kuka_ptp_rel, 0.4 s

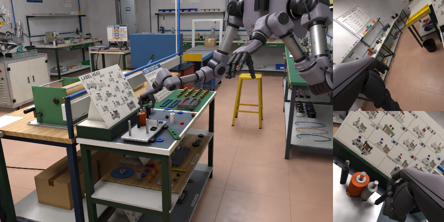R joints 8 13 75 -19 -60 57, 506 -450 902, 2 -2 -100, 64 -77 3, 4, tips 15 32 108, 22 57 110, 5 44 63, -12 42 56, -28 39 51. L joints 14 27 138 -160 104 -172, 438 230 1196, 13 16 -98, -99 11 -12, 96, tips 15 12 123, 26 -105 124, 5 -106 125, -16 -106 122, -40 -102 103. Torso joints 627. Base. Camera 1271 1083 1424, -48 -82 -30, -86 51 -2

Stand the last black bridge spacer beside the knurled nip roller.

R: PTP_REL {A1 0.16, A2 -0.39, A3 -2.43, A4 -1.01, A5 2.42, A6 1.20}
R: GRIP(3.1)
R: SET_thumb({thumb_x -1.8, thumb_y -7.1, thumb_z 2.2})
R: SET_index({index_x 0.0, index_y 6.9, index_z 2.8})
R: SET_ring({ring_x -0.2, ring_y -0.5, ring_z -0.2})
R: SET_little({little_x -0.4, little_y -0.5, little_z -0.8})
